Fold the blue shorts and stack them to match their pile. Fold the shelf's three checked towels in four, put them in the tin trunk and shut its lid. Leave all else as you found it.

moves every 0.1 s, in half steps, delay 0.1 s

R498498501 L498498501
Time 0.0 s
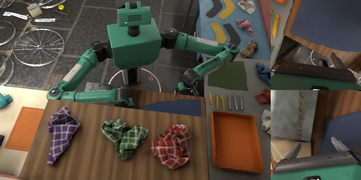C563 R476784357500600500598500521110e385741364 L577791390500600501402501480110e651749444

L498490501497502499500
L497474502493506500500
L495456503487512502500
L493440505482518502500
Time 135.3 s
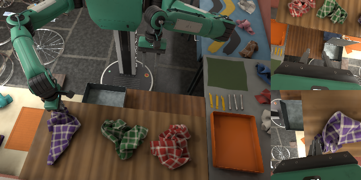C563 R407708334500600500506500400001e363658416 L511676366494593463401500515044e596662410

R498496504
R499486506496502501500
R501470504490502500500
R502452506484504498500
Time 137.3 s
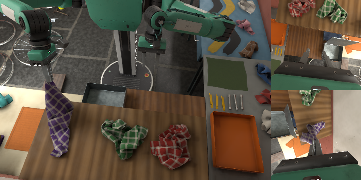C563 R412657340497585448494448415001e352635434 L511676366494593463401500515044e596662410

R499494503497500499500
hold
hold
hold
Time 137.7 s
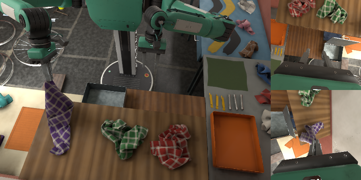C563 R412656340497585447494447416001e352634434 L511676366494593463401500515044e596662410

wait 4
R498498504
hold
R499496506 L499498503498500501503
R503492515 L501500504497506502500
R509484528500502500500 L503502505496512501500
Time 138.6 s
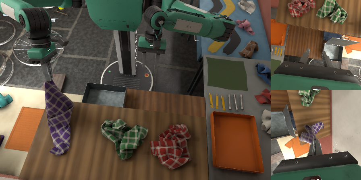C563 R412656340497585447494447416001e352634434 L511676366494593463401500515046e596662410

R517474542500504500500 L506502508494520502500
R520468551500506500500 L507504510493526505500
R521466556500506500500e504474517 L507506510492530506500
R519466557500506500500e505472518 L506504508491530504503
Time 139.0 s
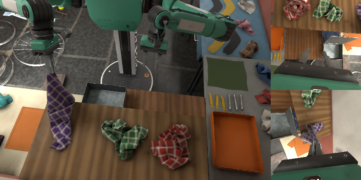C563 R415651348496585447492447416001e352631437 L512677367487591461404499529047e600665413

R518468555500504500500 L506504508492528503500
R517468554500504500500 L506504508493528505500
R517468554500506500500 L504506509492530506500
R521470556 L505506511491528504500
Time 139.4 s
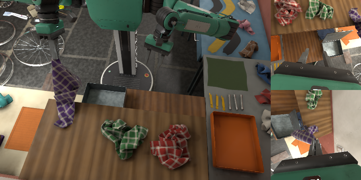C563 R419644359494585447489447416001e352626441 L514679369475588460413498549050e606670419

R528480559504502499500 L508504512491528504500
R531488559509502499500 L507504510493528505503
R532494558512500499500 L504504509493528505500
R532496558511500498500e515482504 L504504509491528504500
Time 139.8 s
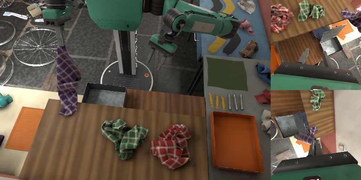C563 R425640371492586450487449415001e354621443 L515680370464585461426499567053e612674425

R532494558511500498500 L505506511491528504500
R532494561511500498500 L506504513491528504500
R532494561511500498500 L506504513493530505500
R532494561511500498500 L505504511493530505503
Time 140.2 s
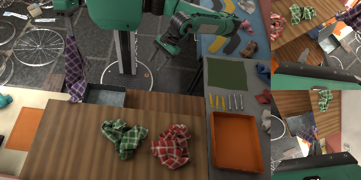C563 R433639383494590457486456411001e357618445 L517682372453581465441501581053e616677431

R531498559513500498500 L505506511492528503500
R531502556515500497500 L503506512491528504500
R530506552515500497500e521490498 L505504511492528506500
R527508547515500497500 L506504513492528506500e509506520
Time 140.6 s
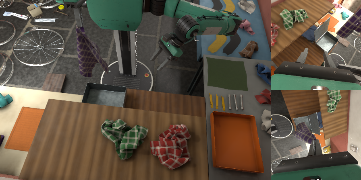C563 R440639395495594465485465408001e360615445 L518683374444578472460504592056e619680436

R519506535512500499500 L506504513492528503500e510504518
R511504524509500499500 L506504513492530503503e506502513
R503502512 L506506513492530503500
R499500506 L506506513491528504500
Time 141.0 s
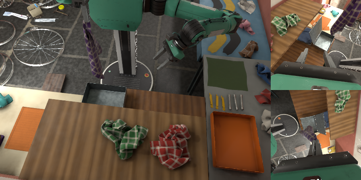C563 R445640402496596473485473405001e363613444 L520684376436574481481509598059e621681440

L505504514492528506500
L506504515493528505500
L506504513492526503500
L505504511494522502500
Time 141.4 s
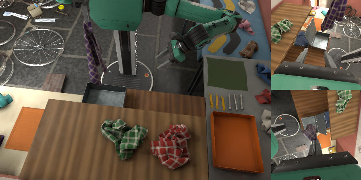C563 R446641402496596474485474405001e363613444 L522686378430571491502514599059e622682443

L503502508497516502500
L502500506497510502500
L499500506
hold
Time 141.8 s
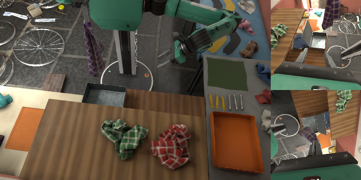C563 R446641402496596474485474405001e363613444 L523687380428569498514518597059e622683443

L498498504
hold
hold
hold
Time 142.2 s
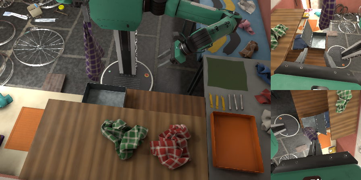C563 R446641402496596474485474405001e363613444 L523687380428569498514518597059e623683443

hold
hold
hold
hold
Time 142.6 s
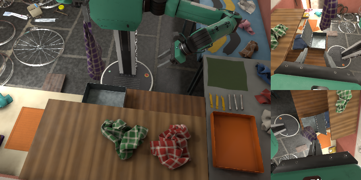C563 R446641402496596474485474405001e363613444 L523687380428569498514518597059e623683443

hold
hold
hold
hold
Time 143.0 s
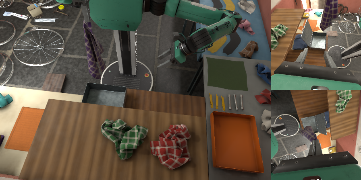C563 R446641402496596474485474405001e363613444 L523687380428569498514518597059e623683443

hold
hold
hold
hold
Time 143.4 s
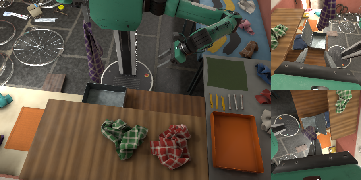C563 R446641402496596474485474405001e363613444 L523687380428569498514518597059e623683443

hold
hold
hold
hold
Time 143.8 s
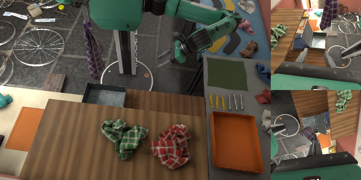C563 R446641402496596474485474405001e363613444 L523687380428569498514518597059e623683443

hold
hold
hold
hold
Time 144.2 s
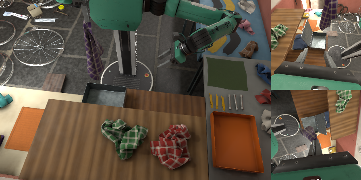C563 R446641402496596474485474405001e363613444 L523687380428569498514518597059e623683443

hold
hold
hold
hold
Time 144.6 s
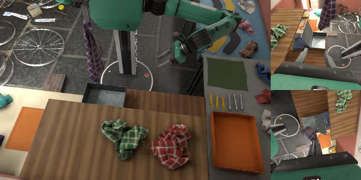C563 R446641402496596474485474405001e363613444 L523687380428569498514518597059e623683443

hold
B500501500
B499506500
B497516500
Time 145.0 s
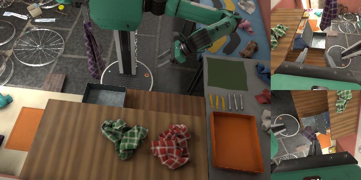C563 R446641402496596474485474405001e363613444 L523687380428569498514518597059e623683443

B495527499
L509500503500502500500 B494537499
B492546499
B491553500
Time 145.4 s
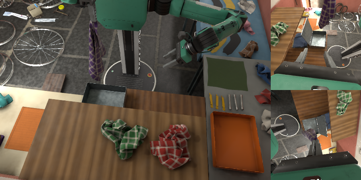C563 R455641403497596474485474405001e374613445 L532687380428570498515518597059e633683443

B490558499
B490561499
B489563499
B489564499
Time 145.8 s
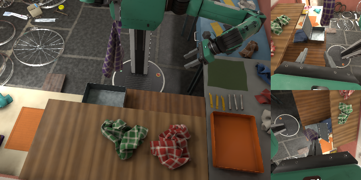C563 R481641403496596474485474405001e398613445 L558687380428569499515518597059e658683443

B489562499
B490559499
B491552500
L492496503 B492545500
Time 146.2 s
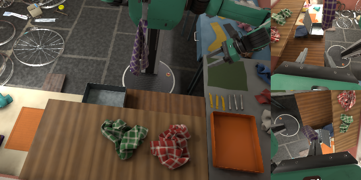C563 R508641404496596474485474405001e425613446 L585687381428569499516518597059e684683443

B494536499
B495526499
B497515500
hold
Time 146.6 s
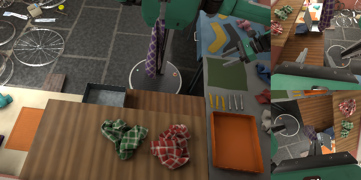C563 R524641404496596474484474405001e441613447 L601687381428569499516518597059e700683442

hold
hold
hold
hold
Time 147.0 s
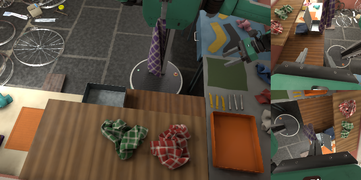C563 R524641404496596474484474405001e442613447 L601687381428570499516518597059e702683443

hold
hold
hold
hold
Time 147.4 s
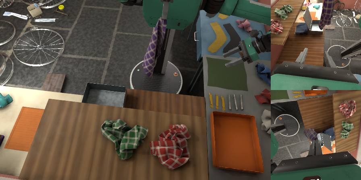C563 R525641404496596474484474405001e443613447 L603687381428569499516518597059e702683443

hold
hold
R501504504 L499504503
R499514503e501518497 L499514503e498518497
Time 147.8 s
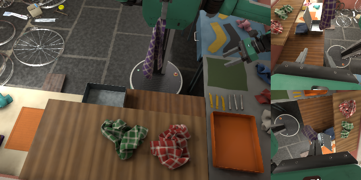C563 R525641404496596474484474405001e443613447 L602687381428570499516518597059e702683443

R497526502e502532499 L498526504e498532497
R497538502e502542499 L497536502e498542497
R498546504e499546496 L497546502e499544498
R498550504e498548494 L499550503e500544500
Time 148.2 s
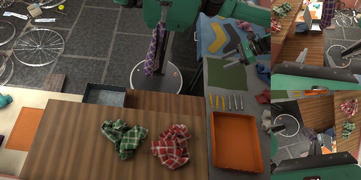C563 R525646404496596474484474405001e443619447 L602693381428569499516518597059e702689443

R498548504e499546496 L499546503e500544500
R498542504e501544497 L498542504e498544497
R498540504e501544497 L498540504e498544497
R498536504e502542499 L498536504e498542497
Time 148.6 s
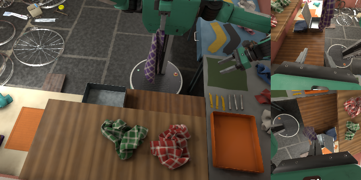C563 R525657404496596474484474405001e442628446 L602703381428569499516518597059e702698444

R498538504e502542499 L497538502e498542497
R498540504e501544497 L497540502e498544497
R497540502e501544497 L498540504e498544497
R497542502e501544497 L499540503e499542498
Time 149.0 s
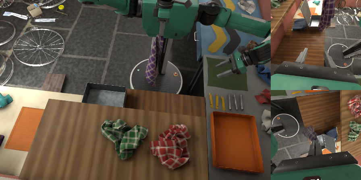C563 R525666404496596474484474405001e442637446 L602712381428569499516518597059e702707444

R498540504e501544497 L499540503e498542497
R498538504e501542497 L497538502e498542497
R498536504e502540499 L497536502e497540495
R498538504e502542499 L498536504e498542497
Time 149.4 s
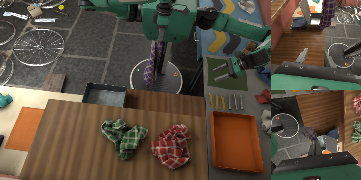C563 R525675404496596474484474405001e442646446 L602721381428569499516518597059e702716444

R498536504e503542498 L499534503e498544497
R498526504e504538499 L499526503e497540492
R497514502e504524499 L498514501e497524492
hold
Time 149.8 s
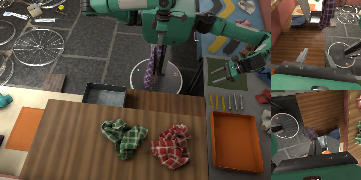C563 R525682404496596474484474405001e443655447 L602729381428570499516518597059e702725443

R498500504
L498500504
hold
hold
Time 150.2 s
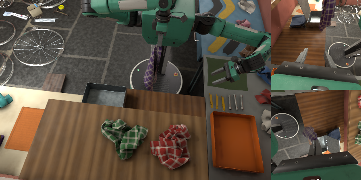C563 R525683404496596474484474405001e443656447 L602729381428569499516518597059e702726443

hold
hold
hold
hold
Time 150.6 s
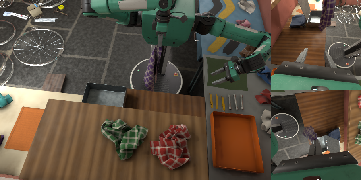C563 R525683404496596474484474405001e443656447 L602730381428569499516518597059e702726443

hold
hold
hold
hold
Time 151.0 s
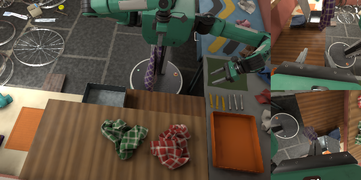C563 R525683404496596474484474405001e443656447 L602730381428569499516518597059e702726443

hold
hold
hold
hold
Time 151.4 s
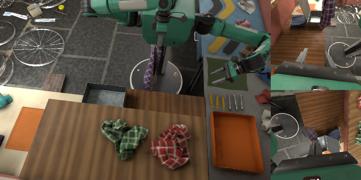C563 R525683404496596474484474405001e443656447 L602730381428569499516518597059e702726443

hold
hold
R498498501500494500500 L493502505501500502500
R498498501501488502500 L487504506501498504500
R497498499504480502500 L481508511501496504500
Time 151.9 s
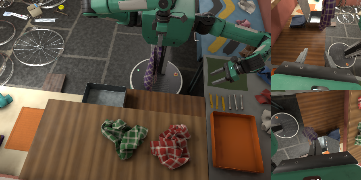C563 R525683404497597474487474404001e443656447 L602730381427569499515518597059e702726443

R497500499504474502500 L477512513502496506500
R497500499504470502500 L475514512503498508500
R497500499504470502500 L475514512501498509500
R499498498504472502500 L475512512501496509500
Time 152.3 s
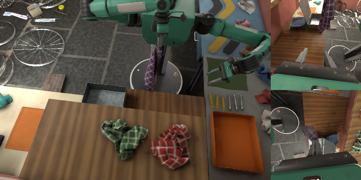C563 R525683403500597477507477403001e442659444 L597733383424565498512517598059e703727444

R499498498504472502500 L475512512503496508497
R499500498504470502500e499512488 L475512512503496508500
R497500499504470502500e498504497 L476512511501496509500
R497500499504472502500 L476514514500496507500
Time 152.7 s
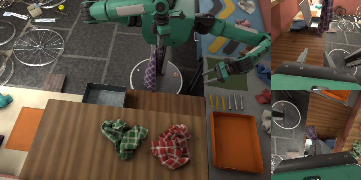C563 R525683402503598480528480406001e441661441 L592736385420560497508516598056e703728446

R497498499504472502500e500508493 L476512514502496506500
R497498499504470502500e502502499 L475512512503498508500
R497498499504470502500e502494506 L475514510501498509500
R497498499504472502500 L476514511501496509500
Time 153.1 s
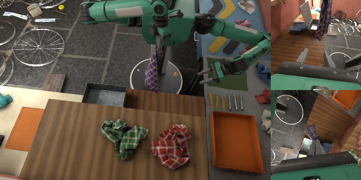C563 R525683401505599484548483414001e441662441 L587739387417556496505515599056e703728446

R497500499504472502500 L476512514503496508497
R497500499504470502500e504510488 L475512512503496508500
R496500498504470502500e504500495 L473514511502496506500
R497498499504472502500 L476514511500496507500
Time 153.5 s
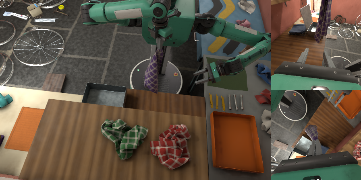C563 R525684400507599488566487426001e442663440 L582742390414551494501513599053e703730447

R497498499504472502500 L476514514501498509500
R497500499504470502500e508500497 L477512513503498508500
R496500498504470502500e507490507 L476512511503496508500
R496498501504472502500 L476512511501496509500
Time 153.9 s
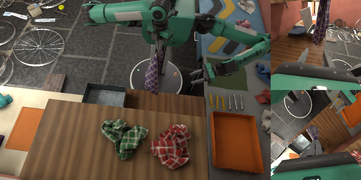C563 R524684399507600493580490441001e442663439 L577746392411546493498512599053e703731446

R496498501504472502500e507494500 L475512512501496509500
R496498498504470502500e508488504 L475514512502496506500
R497498499504470502500 L475514512502496506497
R497500499504472502500e509494499 L476512511503498508500
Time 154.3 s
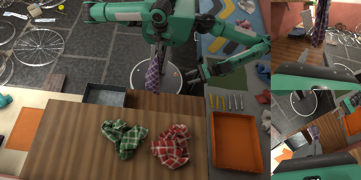C563 R524683399506600498591494460001e444661441 L572749394409541491495510599053e703733445

R496498498504472502500e511488505 L476514511503498508500
R496496501502472503500 L476514511501496509500
R496498501502470503500e511498498 L476512514501496509500
R496500498504470502500 L475512512503496508500
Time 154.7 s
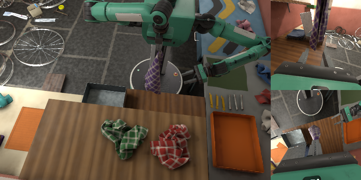C563 R524683398504600502598496480001e445660441 L567752396407535489492508599050e702735444

R496498498504472502500e512494499 L476512511502496506497
R494500499504472502500e513486505 L476514511500496507500
R496498501504470502500e513484508 L477514513501496509500
R496498501504470502500 L476512514503496508500
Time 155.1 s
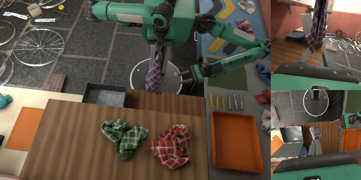C563 R523684397502600506600498501001e448658441 L563755398405530487488506599047e700738442

R496498498504472502500e513494498 L476512511503498508500
R495500496504472502500e516486506 L475514510502498506500
R496498498502470503500e517484508 L476514511502496506500
R496498501502470503500 L475512512501496509500
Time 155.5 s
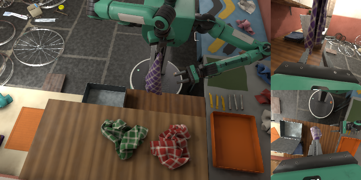C563 R523684396499600509597499523001e450655442 L558758400404525486486503599047e698740439

R496498501504472502500 L476514511501496509500
R494500499504474502500 L478514510502496506500
R496500498504478502500e509504489 L480510509501498504497e490512485
R496498501501484502500 L485506510501498504500e492516491
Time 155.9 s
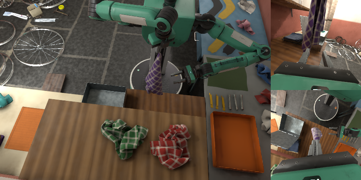C563 R522684395495599511591500542001e452656440 L553761402403519483483501599047e696743435

R497496502501488502500 L488502508e492522496
R498498504 Le496516498
hold
L497500502500500500500
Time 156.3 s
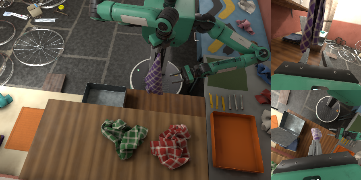C563 R522684395493599512588500548001e454656440 L552762403403518483482500598044e695746435

hold
L498498504
hold
hold
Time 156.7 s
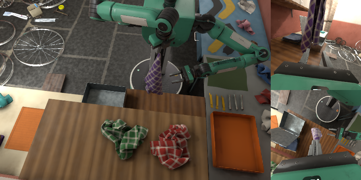C563 R522684395493599512588500548001e453656440 L552762403403518483482500598044e695746435

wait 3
L496498505
hold
L495500503
hold
